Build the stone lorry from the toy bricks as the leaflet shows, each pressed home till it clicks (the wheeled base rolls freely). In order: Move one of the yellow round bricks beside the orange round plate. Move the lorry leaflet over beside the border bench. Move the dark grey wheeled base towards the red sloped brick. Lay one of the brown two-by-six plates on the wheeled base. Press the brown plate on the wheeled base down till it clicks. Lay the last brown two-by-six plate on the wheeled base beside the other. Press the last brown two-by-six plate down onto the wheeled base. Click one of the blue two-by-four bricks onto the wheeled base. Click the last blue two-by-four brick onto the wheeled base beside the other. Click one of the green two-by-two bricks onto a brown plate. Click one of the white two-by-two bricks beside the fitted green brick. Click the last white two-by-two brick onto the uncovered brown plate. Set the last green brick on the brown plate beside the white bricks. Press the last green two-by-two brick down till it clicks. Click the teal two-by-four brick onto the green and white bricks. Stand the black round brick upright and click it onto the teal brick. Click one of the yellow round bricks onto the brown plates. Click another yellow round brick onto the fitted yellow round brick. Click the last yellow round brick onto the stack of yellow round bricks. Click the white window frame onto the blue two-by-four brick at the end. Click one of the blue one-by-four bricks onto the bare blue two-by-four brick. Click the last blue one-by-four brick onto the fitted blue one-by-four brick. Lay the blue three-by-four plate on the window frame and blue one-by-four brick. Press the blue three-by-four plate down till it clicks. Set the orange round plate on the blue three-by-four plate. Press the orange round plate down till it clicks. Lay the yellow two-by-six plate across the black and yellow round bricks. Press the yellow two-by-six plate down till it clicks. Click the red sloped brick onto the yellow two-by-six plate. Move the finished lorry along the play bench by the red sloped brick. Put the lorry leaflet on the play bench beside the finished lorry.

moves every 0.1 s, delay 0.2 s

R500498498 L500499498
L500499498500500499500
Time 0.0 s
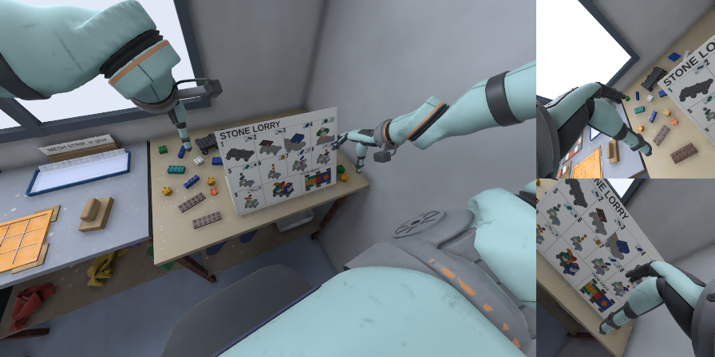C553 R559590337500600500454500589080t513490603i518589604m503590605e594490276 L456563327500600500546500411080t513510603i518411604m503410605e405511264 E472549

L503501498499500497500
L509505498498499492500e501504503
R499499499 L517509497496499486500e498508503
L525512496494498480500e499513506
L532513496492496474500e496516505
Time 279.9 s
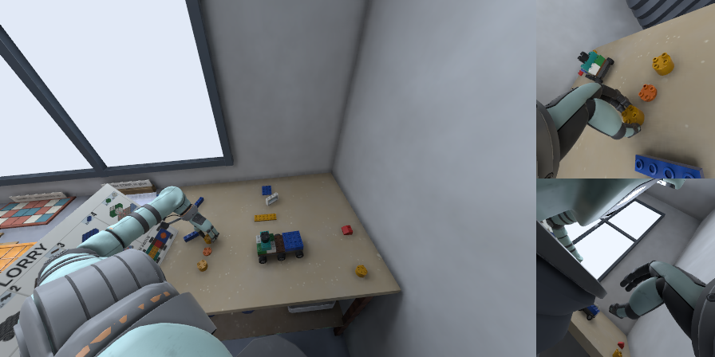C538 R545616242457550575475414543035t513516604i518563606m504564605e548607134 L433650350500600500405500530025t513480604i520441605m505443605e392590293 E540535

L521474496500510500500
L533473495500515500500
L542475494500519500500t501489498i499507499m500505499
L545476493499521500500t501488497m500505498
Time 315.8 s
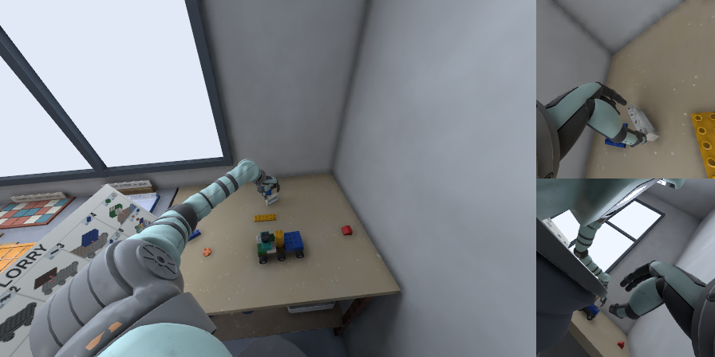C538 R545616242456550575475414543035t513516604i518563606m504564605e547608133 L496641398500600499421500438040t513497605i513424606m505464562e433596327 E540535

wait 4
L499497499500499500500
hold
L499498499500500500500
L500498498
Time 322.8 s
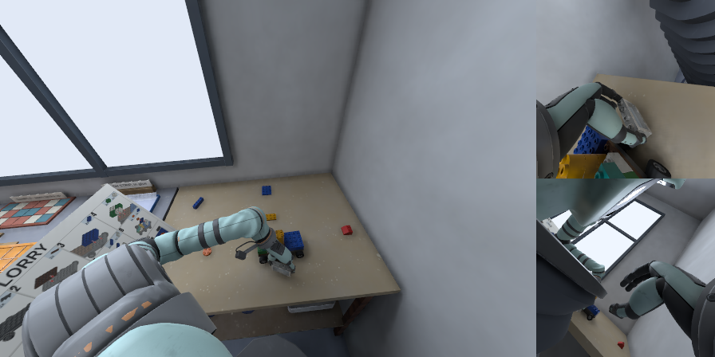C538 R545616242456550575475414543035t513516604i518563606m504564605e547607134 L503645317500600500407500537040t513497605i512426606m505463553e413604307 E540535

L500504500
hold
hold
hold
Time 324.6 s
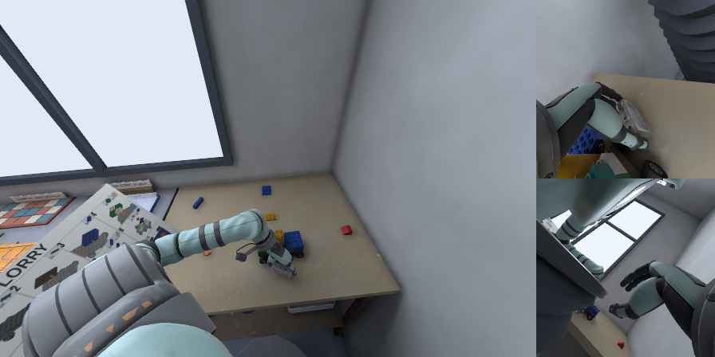C538 R545616242456550575475414543035t513516604i518563606m504564605e547607134 L503647317500600500407500537049t512503605i512418605m505464560e413605306 E540535

L500483500m500500501
L500486499500500500500
L500491499
hold
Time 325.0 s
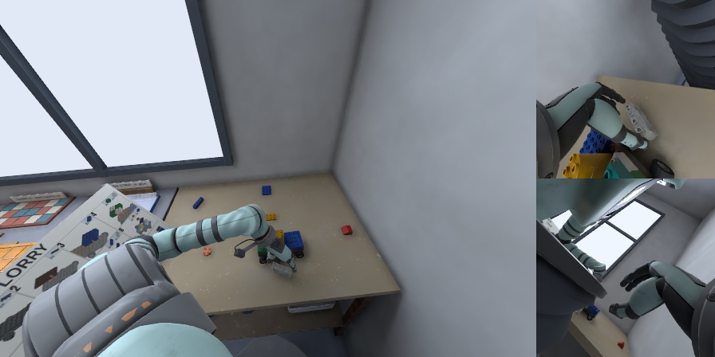C538 R545616242456550575475414543035t513516604i518563606m504564605e547607134 L503642317501600500407500537049t512503605i512418605m505464562e412602309 E540535

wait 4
L500499500
hold
hold
hold
Rt500497501i500504501m500496499
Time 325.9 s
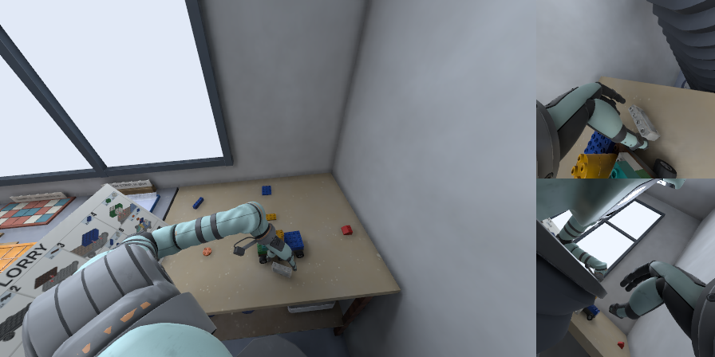C538 R545616242456550575475414543035t513516604i518563606m504564605e547607134 L503640317500600500407500537049t512503605i512418605m505464562e412601310 E540535

Rt500489501i498513501m500483489
Rt500481500i496518500m501477476
Rt500479498i495521497m501479463
Rt500483498i497514497m502489472
Rm501496482
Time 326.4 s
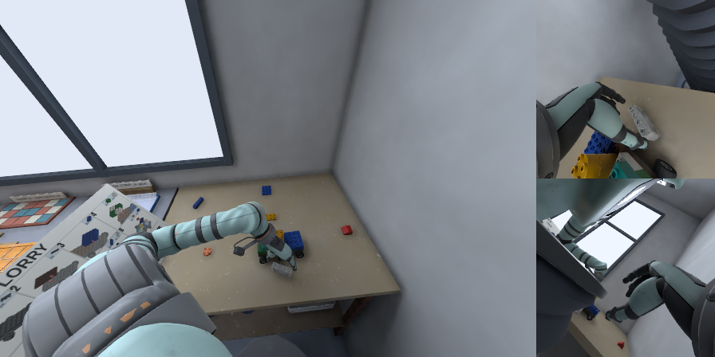C538 R545616242456550575475414543042t512506606i516575607m503547594e547607134 L503640317500600500407500537049t512503605i512418605m505464562e412601310 E540535

Rm500499493
hold
hold
R498499504499499499500t500506502i500494502 L500493500e501500500
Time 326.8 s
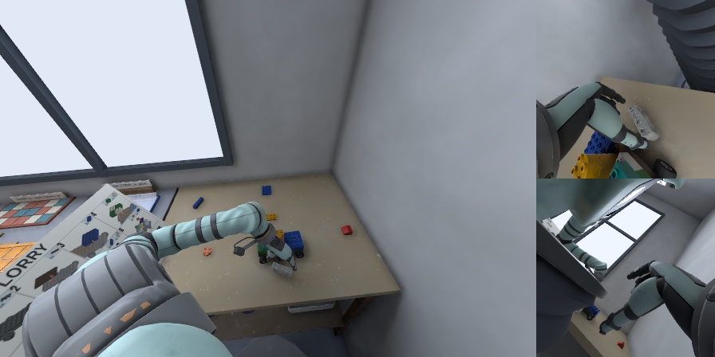C538 R545616242456550575475414543060t512490603i513588604m505536564e547607134 L503640317500600500407500537049t512503605i512418605m505464562e412601310 E540535

R495500509497498497500t500511503i500489503m500500499 L500485500
R490502518494496495500t500506501i499494501 L498473503500498500500
R485503527492493494500t500505501i500495501 L495465509500495500500
R482503533490492492500t500511501i500490501m500500498 L488471523500489500500
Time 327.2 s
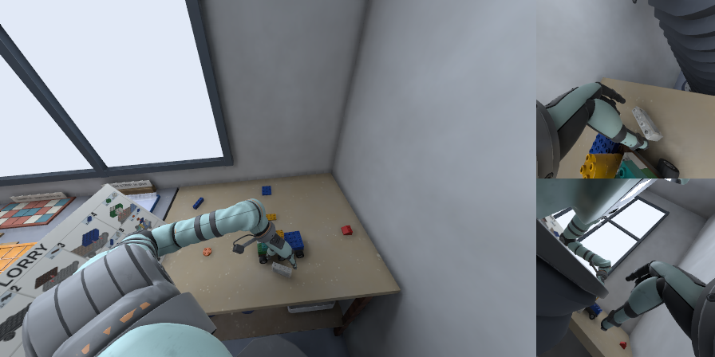C538 R543617245456554572471416546050t512496605i513581606m505536562e550609135 L503635317500600500407500537049t512503605i512418605m505464562e412601311 E540535

R480504536489491490500t500499499i500502499m500501500e544519546 L480481537500482500500e481482496
R479505537488491490500t500501500i500499500e535521556 L474489544500477500500e481488490
R478505537488491490500t500494499i500507499m500500501e527520563 L473494545500476500500e483491489
R478505538489491490500t500496499i500504499e521517568 L473498545500476500500e487494490
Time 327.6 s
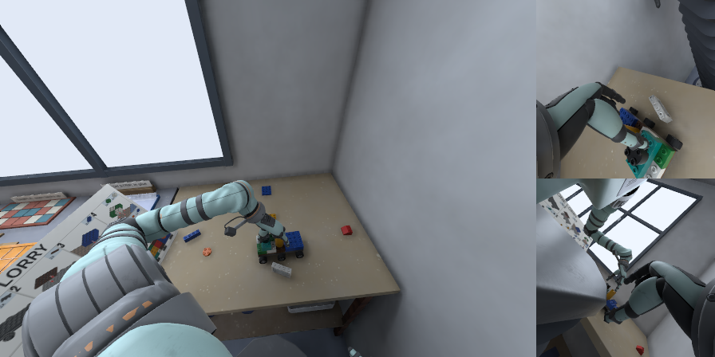C538 R535620260456569557455428553043t513501606i513577606m505537561e567616150 L496625329500600500401500517049t512503605i512418605m505464562e406591313 E540535

R478506538489491489500e516511571 L473500546501476500500e491497492
R478508537489491489500e511505571 L473502546501476501500e494499493
R478509537490491489500e507499571 L474504545501476501500e498501496
R478510537491491488500e503494569 L476506541501478500500e500503498
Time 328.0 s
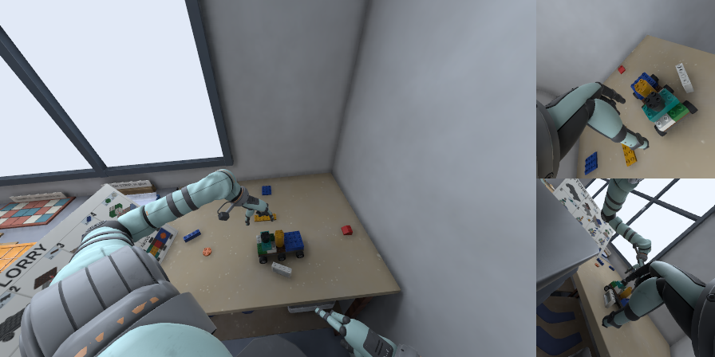C539 R527623274460582540440443556049t513497605i513581605m505537562e577623178 L486624347501600500401501485049t512503605i512418605m505464562e401588309 E540535

R477512537491491487500e498489567 L479507535501481500500e502504499
R477513537492491487500e495483565 L486508521501488501500e503506498
R477514536492491487500e498474565 L494510508500495501500
R477515536492490487500e492471564 L498507501
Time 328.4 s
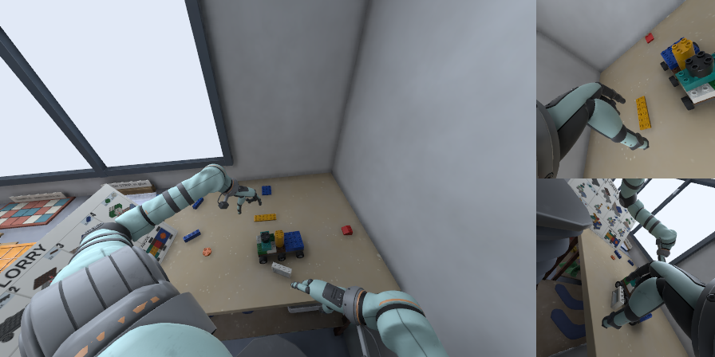C539 R516630292473594520422467553050t513496604i513582605m505537562e578621208 L475627366500600500412500452049t512503605i512418605m505464562e400589308 E540535

R478515536493491487500 L500502499501499500500
R479513533494492488500
R481511529494493490500e477467546
R486508520496495493500e484470534
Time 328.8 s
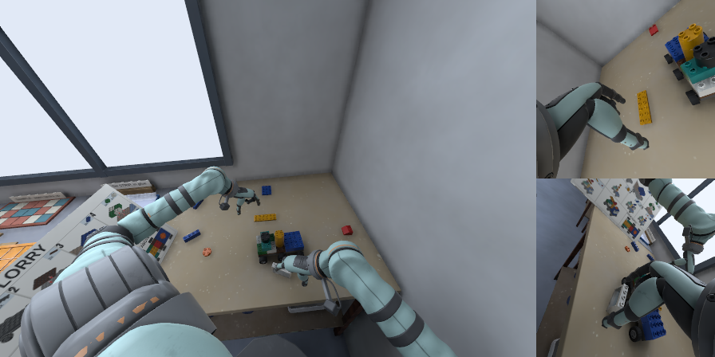C539 R507637308490599506411489544050t513496604i513582605m505537562e574610235 L474630367500600500414500450049t512503605i512418605m505464562e401591307 E540535

R492504512498497495500e488481520
Re493491510
hold
R500498499
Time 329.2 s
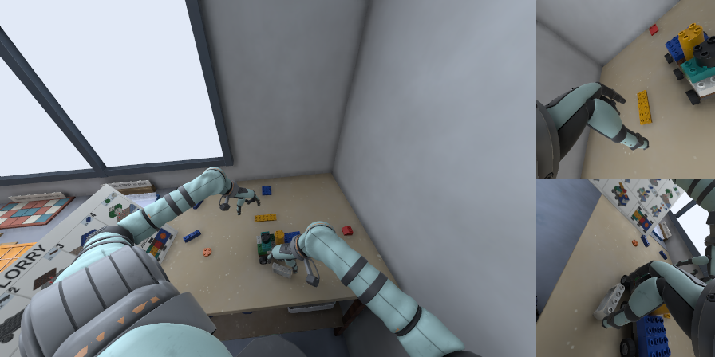C539 R502641316500600499407500538050t513496604i513582605m505537562e567598249 L474630367500600500414500450049t512503605i512418605m505464562e401591306 E540535

R500499499 L500498498
hold
hold
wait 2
R501498498
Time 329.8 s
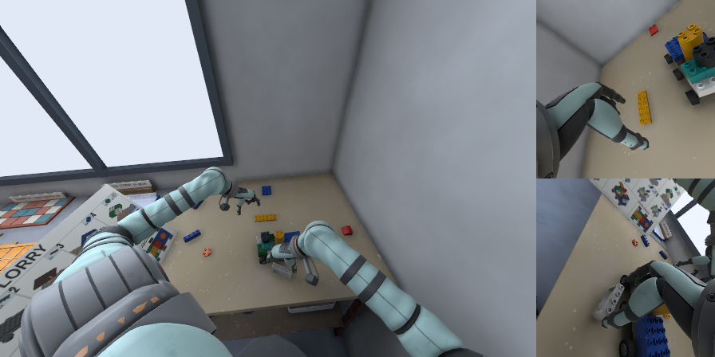C539 R502641316500600500407500538050t513496604i513582605m505537562e566598250 L474630367500600500414500450049t512503605i512418605m505464562e401591306 E540535

L500497498
hold
R500498498
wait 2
R501502498
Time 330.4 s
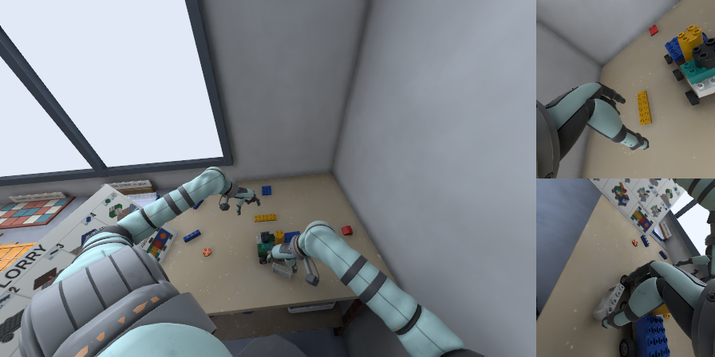C539 R502641316500600500407500538050t513496604i513582605m505537562e566598250 L474630367500600500414500450049t512503605i512418605m505464562e401591306 E540535

R501506498e502498501
R501510498e504495503
R502512498e503496503
R501510498e501497502
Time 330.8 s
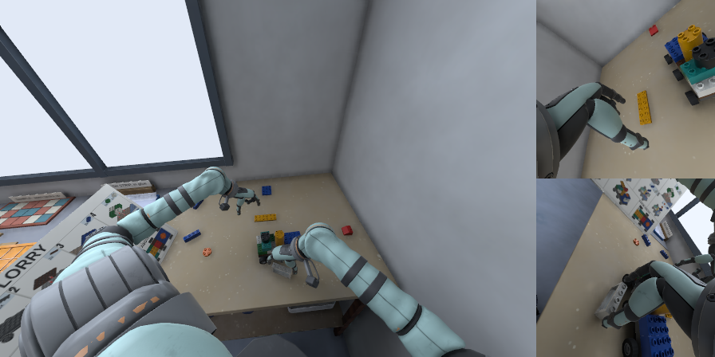C539 R503643316500600500407500538050t513496604i513582605m505537562e567598250 L474630367500600500414500450049t512503605i512418605m505464562e401591306 E540535

R500507499500501500500e500497502
hold
hold
hold
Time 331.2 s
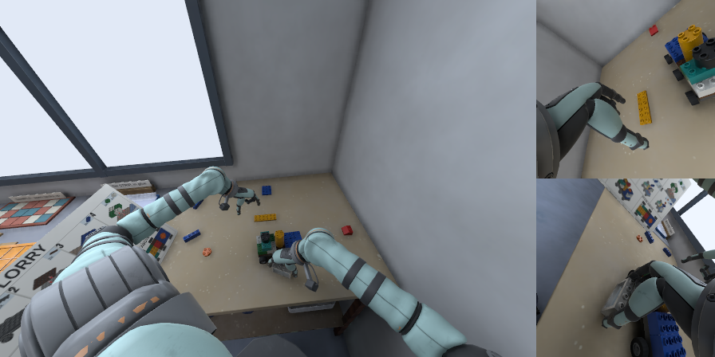C539 R503648316500600500408500538050t513496604i513582605m505537562e568596251 L474630367500600500414500450049t512503605i512418605m505464562e401590306 E540535

Rt500506500i500494500
hold
Rt500505500i500495500
Rt500505500i500494500
Rt500501500i500498500
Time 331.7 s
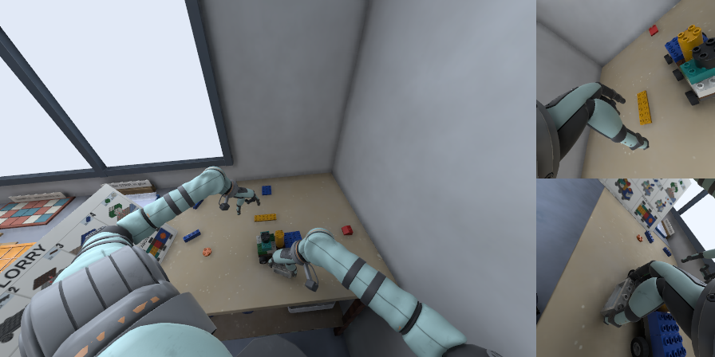C539 R503647316500600500408500539042t513501604i513577605m505537562e568596251 L474630367500600500414500450049t512503605i512418605m505464562e401590306 E540535

Rt500506501i500494501
Rt500511500i500490500m500500497
Rt501514500i501487500
hold
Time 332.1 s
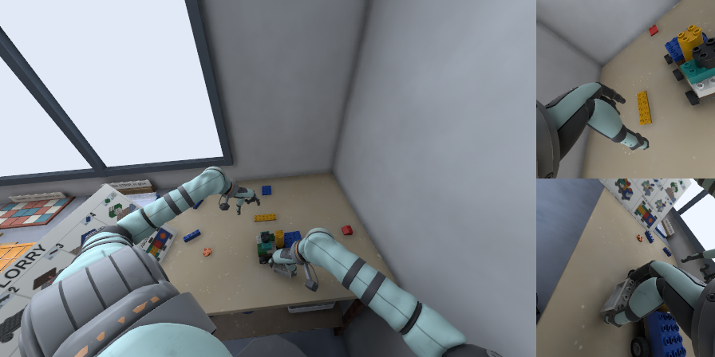C539 R503647316500600500408500539041t513502605i513575605m505536562e568596251 L474630367500600500414500450049t512503605i512418605m505464562e401590306 E540535

Ri501487500m500500497
Rt500513500
Rm500500497
hold
R500495498500499500500m500500497 L501495498
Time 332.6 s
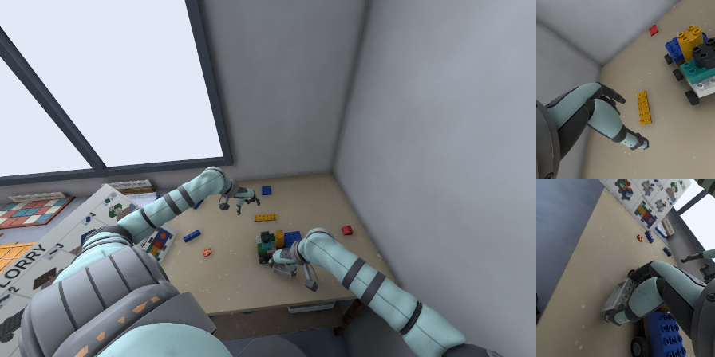C539 R503647316500600500408500539039t513503605i513575605m505537558e568596251 L474630367500600500414500450049t512503605i512418605m505464562e401590306 E540535

R501489498500497500500e505488506 L502490496500501500500
R502481499501494500500e509477512 L507487486500505500500t501495500i501505500
R503473501500489500500m500501498e506472515 L514486472500509500500
R503469501499484500500e501471516 L520487461500512500500t500496500i500504500
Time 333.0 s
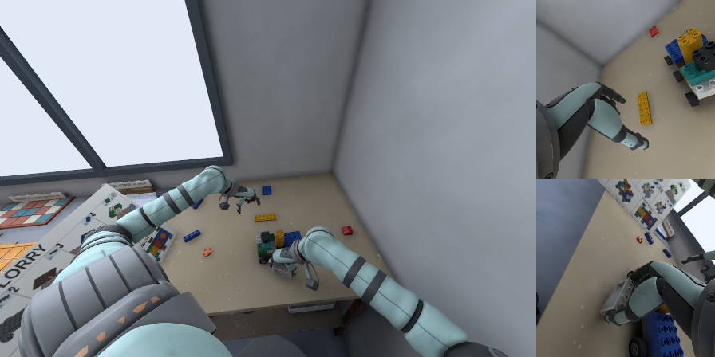C539 R503646316500600500407500537039t513503605i513575605m505537555e569594252 L475628366500600500413500450049t512503605i512418605m505464562e401589307 E540535

R503469502500482500500e497470516 L523488454500515500500t500496500i500504500
R503471504500482500500e493469516 L524491453500516500500t500496500i500505500
R503472504500481500500e489469515 L523494456499515500500t500496500
R503472504500481500500e486470514 L518498465499511500500t500497500i500504500
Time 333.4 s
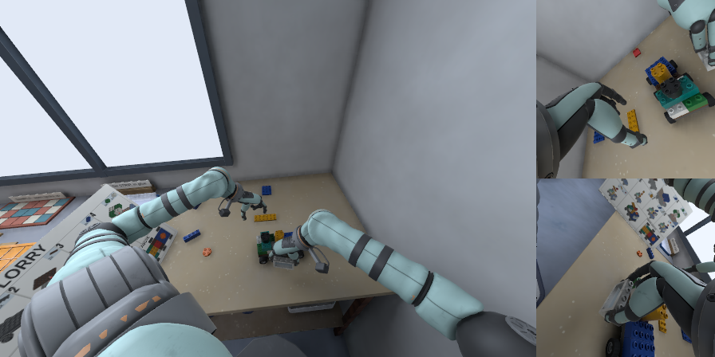C539 R504634317500600500401500516040t513503605i513574605m505538553e571581258 L482623351500600501406500466041t513498605i513424605m505464562e399587306 E540535

R504471505500482499500e483471514 L511503479499506499500t500497500i500505500
R505469507500482499500e478471513 L505505490499503499500t500497500
R505466509500482499500e472473511 Lt500497500i500505500
R506462512500487499500 Lt500497500i500505500
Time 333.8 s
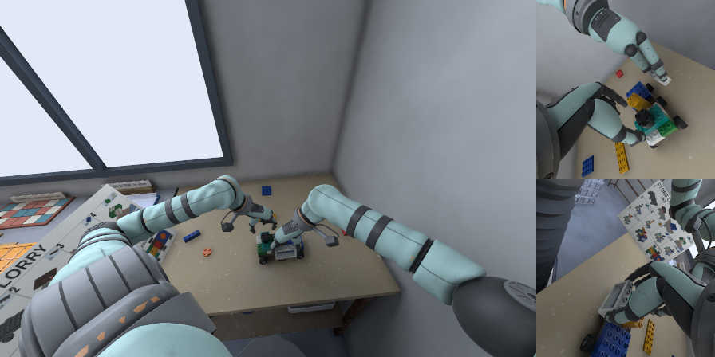C539 R506622320501600500401501487040t512503605i513574605m505538553e566568264 L490623337500600500402500482034t513494605i513430605m505464562e400588307 E540535

R506469509 Lt500496500i500505500
R504485503 Lt500496500i500505500
L501498498t500496500i500505500
Lt500496500i500505500
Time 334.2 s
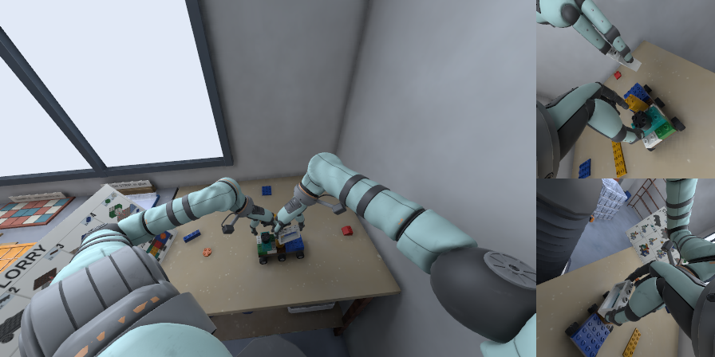C539 R509608324502600500405502468040t512503605i513574605m505538553e557557268 L490624336500600500401500483028t513490605i513436605m505464562e401589307 E540535

R500498498 Lt500496500i500505500
Lt500495500i500506500
Lt500495500i500506500
Lt500495500i500506500
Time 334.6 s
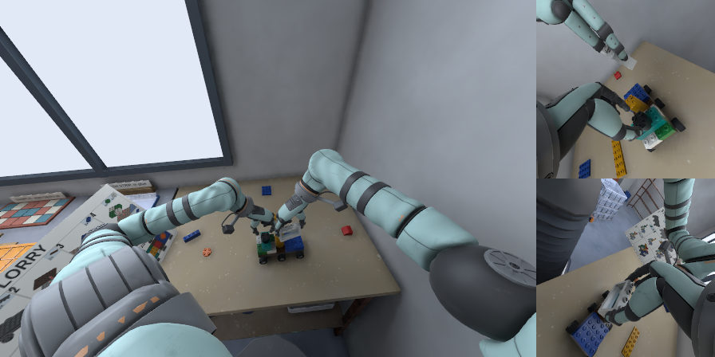C539 R509607325502600500405502469040t512503605i513574605m505538553e556557268 L490624336500600500401500483020t513486605i513441606m505464562e400589307 E540535

Lt500495500i500506500
Lt499495500i500506500
Lt499495500
Lt500495500
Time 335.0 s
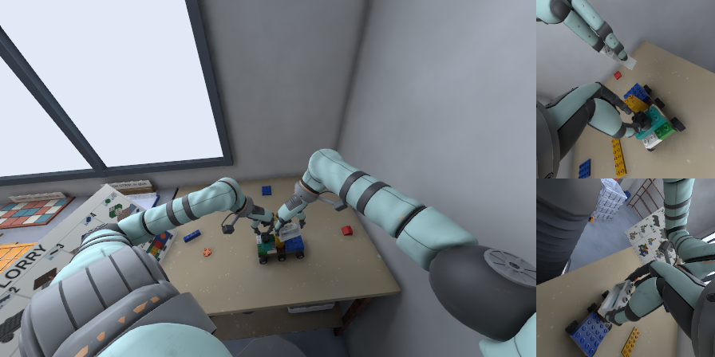C539 R509607325502600500405502469040t512503605i513574605m505538553e556557268 L490624336500600499401500483011t513480605i513448606m505464562e401589307 E540535

Lt500494500
Lt500494500
Lt500498499i500501499
Re497507500 Lt500497500i500500499
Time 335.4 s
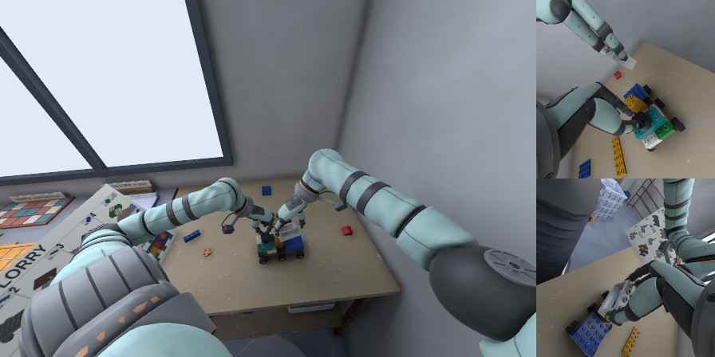C539 R509607325502600500405502469040t512503605i513574605m505538553e556557268 L490624336500600499401500483003t513474605i513452606m505464562e400589307 E540535

Lt500498500i500499500
R501497500e495505499 L500496499
R501493502500502500500e494499500 L500492499501500499500
R501492504501507500500e501495500 L499491498501500495500
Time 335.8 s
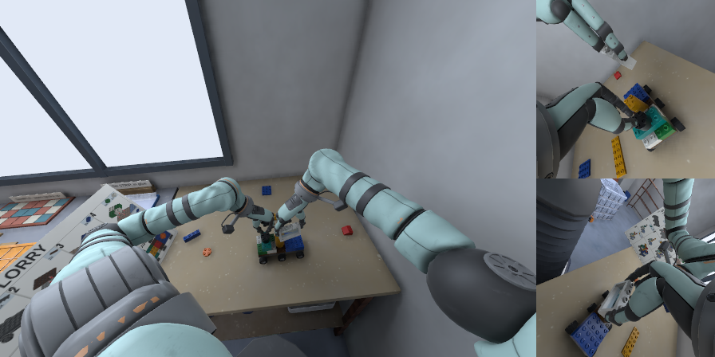C539 R509607325502600500405502469040t512503605i513574605m505538553e556559268 L490624336500600499401500483000t513470605i514453605m505464562e400589307 E540535

R502495504501512500500e510493499 L498494498502500490500
R503498503501516500500e517498498 L498497498502500487500
R502500502501518500500 L498499498502500486500
R501501501500519501500 L498502498502500489500
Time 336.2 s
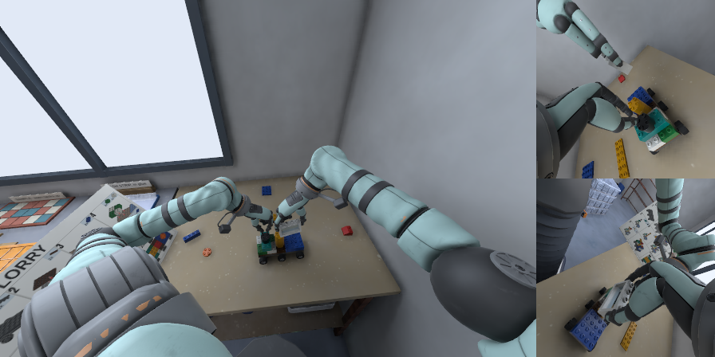C539 R509605327502600501402502479040t512503605i513574605m505538553e558557267 L490622336508600501402508483000t513469605i513452605m505464562e399591303 E540535

R501502500500519501500 L499505499502500493500
R500503500501518500500 L500507499501500496500
R500503500501518500500 L500507499
R500503501500519500500 L500506498
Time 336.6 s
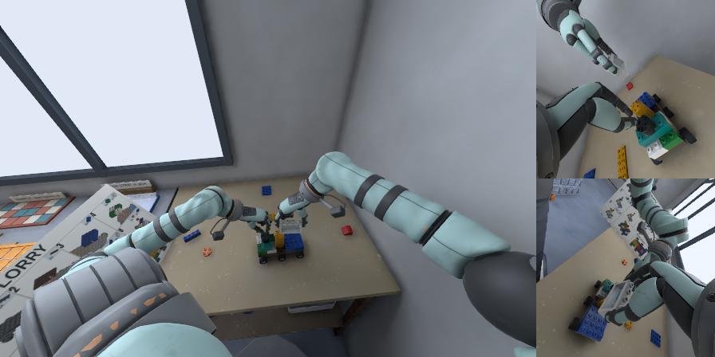C539 R510606329502600500400502504040t512503605i513574605m505538553e567558266 L490622336523597503404524483000t513469605i513452605m505464562e398598293 E540535

R499504502500519501500e507492499 L500505498
R499505502500518501500 L500504499
R500506503500518501500 L500503499
R500506503500519501500 L500503499
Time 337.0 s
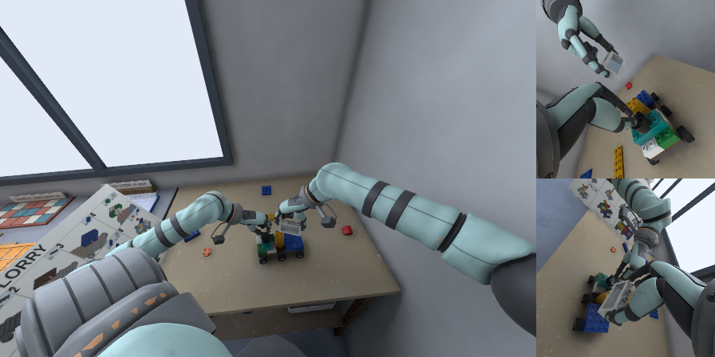C539 R509608330502600500406502535040t512503605i513574605m505538553e572556264 L490626336526597504405526483000t513469605i513452605m505464562e398600290 E540535

R501505503500519500500 L500503499t500504501
R502505502500518500500 Lt500506502
R502505502501518500500t502513500 Lt500508502
R503506503501519500500 Lt500510503
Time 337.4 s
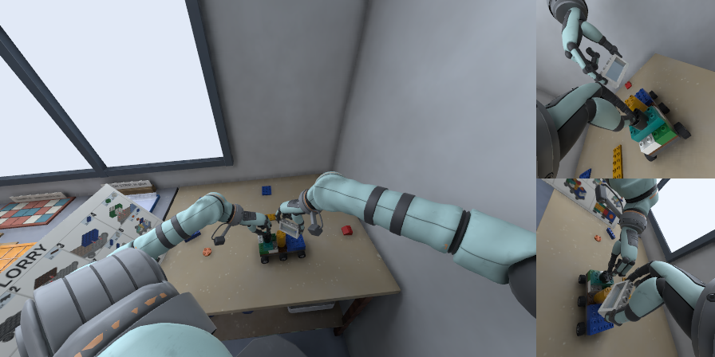C539 R509611332501600499420502560040t512503605i513574605m505538553e574551265 L490627336526597504405526484000t513463603i513452605m505464562e398601290 E540535

R505507504500519500500 Lt500511503
R507509505501519500500e488485503 Lt500512503
R511512508501519500500e487491504 Lt500513503
R513515510501519500500e487498504 Lt500513503
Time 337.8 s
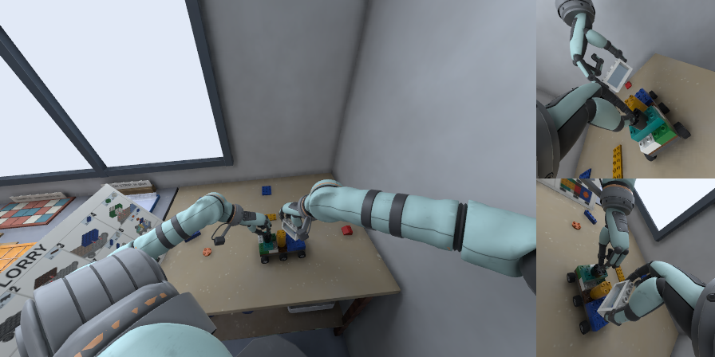C539 R511615334501600499440501580040t514503605i513574605m505538553e572545265 L490627336526597504405526483000t513464603i513452606m505464562e398601291 E540535

R514518510501518500500e488504504 Lt500513503
R513519509500518500500 Lt500513503
R510520506500518501500t500513500 Lt500514504
R507519504501514500500e496518501
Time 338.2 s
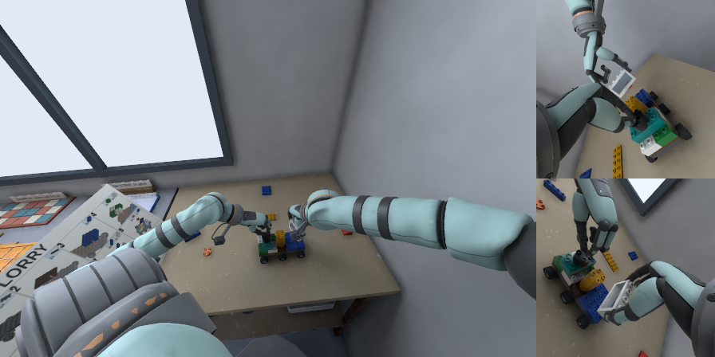C538 R516622338501600500465500594040t514503605i513574605m505538553e567543267 L490627337526597504405526483000t513466603i513452606m505464562e398601291 E540535

R505515502501509500500e501520500 Lt500514503
R503510500500505500500 Lt501515503
hold
hold
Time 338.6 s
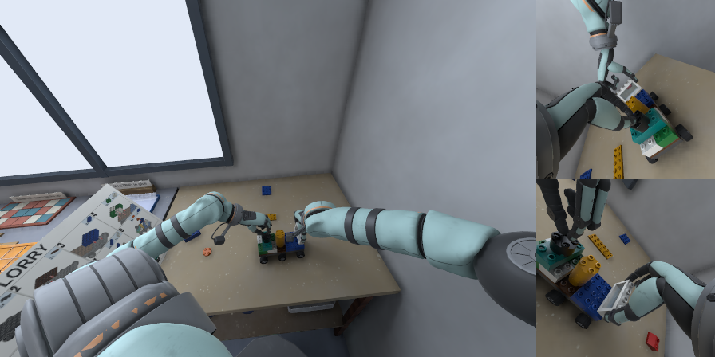C538 R520631340500600500486500599040t514503605i513574605m505538553e565550268 L490627337526597504405526483000t512467604i513452606m505464562e398600291 E540535

Lt501515502
hold
hold
hold
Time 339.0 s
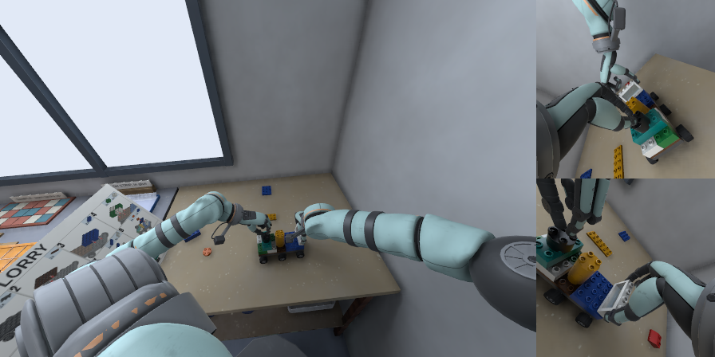C538 R520632340500600500487500599040t514503605i513574605m505538553e564551268 L490626337526597504405526483000t512468605i513452606m505464562e398600291 E540535

R500499500t499513500
hold
R500499500
hold
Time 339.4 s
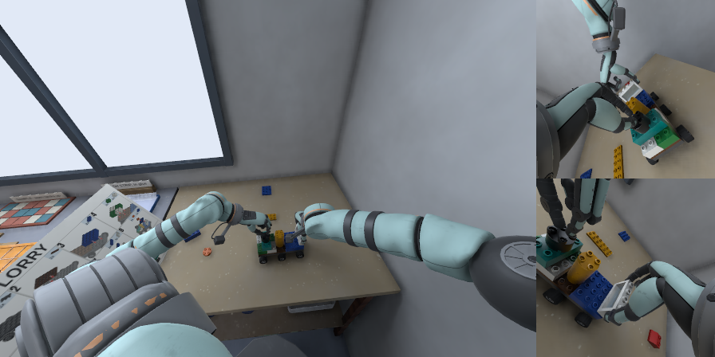C538 R520632340500600500487500599040t513503605i513574605m505538553e564551268 L490626337526597504405526483000t512469604i513452606m505464562e398600291 E540535

hold
R499498499500500498500
R499497499501500495500e497502501
R497497499502501492500e495506501 Lt502513502
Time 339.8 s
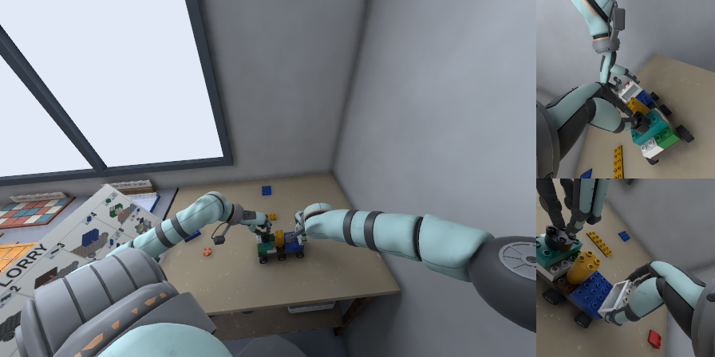C538 R520632341500600500487500599040t512503605i513574605m505538553e564552268 L490626337526597504405526483000t512469604i513452606m505464562e398600291 E540535

R496498499503501489500e492507501
R497499499502500490500e492507501
R498499499501500494500
R499499499501500497500 Lt502512503
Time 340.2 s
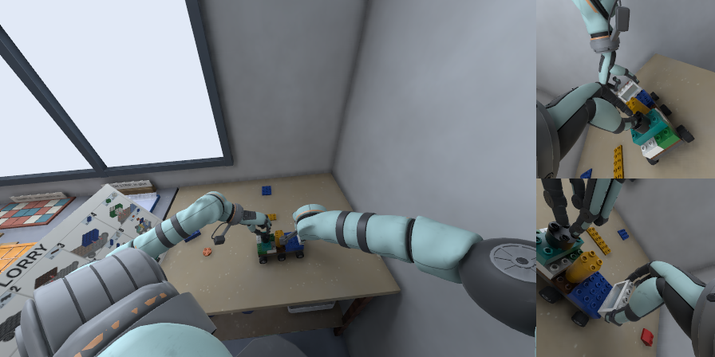C538 R519631340512599503488499599040t512503605i513574605m505538553e562553268 L490627337526597504405526483000t513470604i513452606m505464562e398600291 E540535

hold
hold
Lt502512503
hold
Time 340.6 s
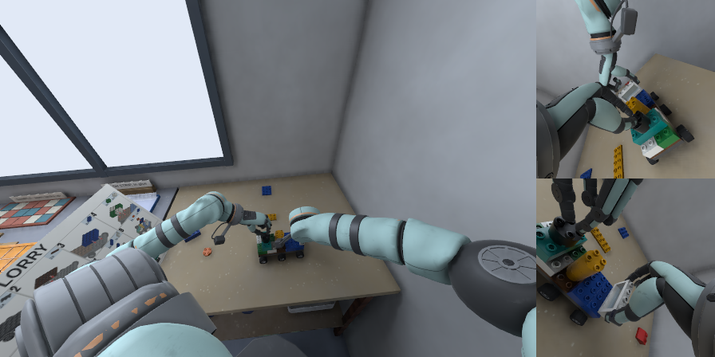C538 R519632340518598504488498599040t512503605i513574605m505538553e561554268 L490627337526597504405526483000t513469604i513452606m505464562e398600291 E540535

hold
Lt502512502
hold
hold
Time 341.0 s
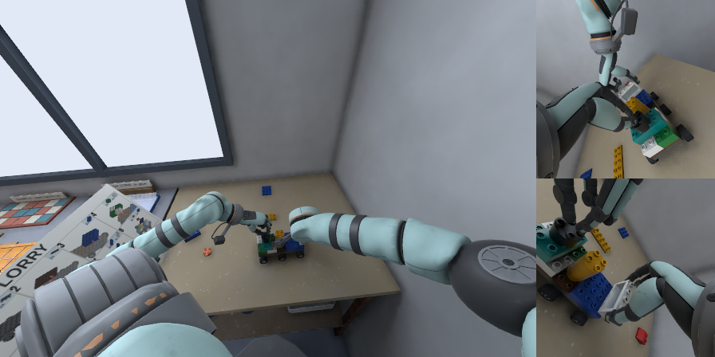C538 R519632340518598504488498599040t512503605i513574605m505538553e561554268 L490626337526597504405526484000t513468604i513452606m505464562e398600291 E540535

R501499499e502505500
R501500499500501499500e502508499
R500501499e501509499
R500502499e502510499
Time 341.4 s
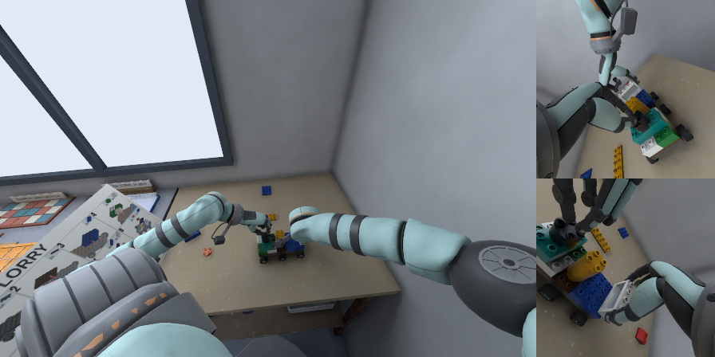C539 R519632340518598504488498599040t512503605i513574605m505538553e561555268 L490627337526597504405526483000t513468604i513452606m505464562e398600291 E540535

R500503499e503510498
R500502499t502513500e502509498 Lt501513503
hold
hold
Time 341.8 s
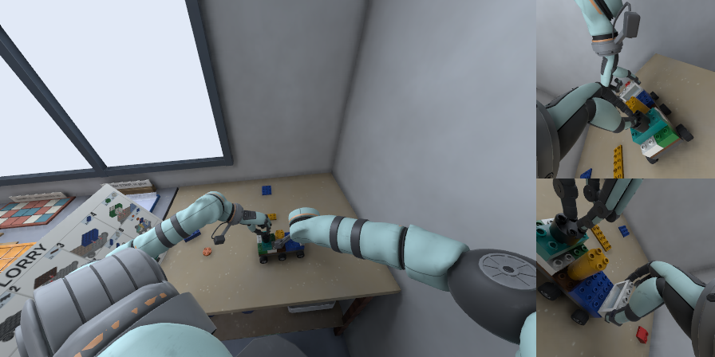C539 R519633340519598504488499599040t512503605i513574605m505538553e562559267 L490626337526597504405526483000t513468604i513452606m505464562e398600291 E540535

hold
hold
hold
hold
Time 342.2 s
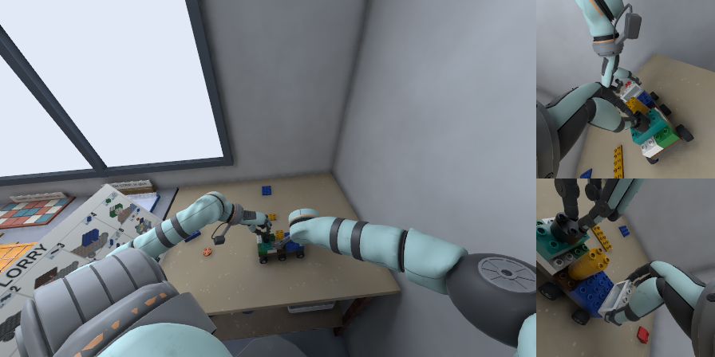C538 R519633340518598504488499599040t513503605i513574605m505538553e562560267 L490626337526597504405526483000t513468604i513452606m505464562e398600291 E540535

R500500499t501516499i501484499
Rt502526497i502474497m500500501e501507499
R500503499t502531495i502469495 Lt502513502
R501506499t502532495e501512498
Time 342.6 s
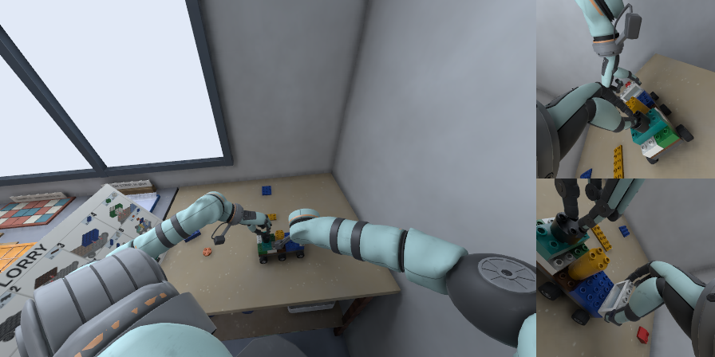C538 R519633340519598504488498599040t513503605i513574605m505538553e562560267 L490626337526597504405526483000t513468604i513452606m505464562e398600291 E540535

R501507500i503468494m500500499e501514497
R501508500t503531495e500513497
R500507499 Lt502512503
hold
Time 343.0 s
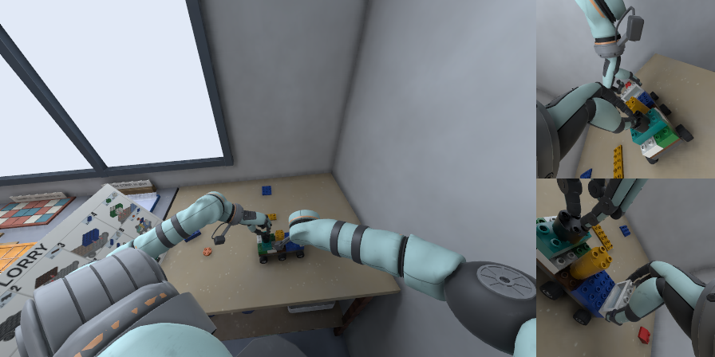C538 R519635340519598504488498599039t512504605i512574605m505538553e563564267 L490627337526597504405526484000t512468604i513452606m505464562e398600291 E540535

hold
Lt503511503
R502506500
hold
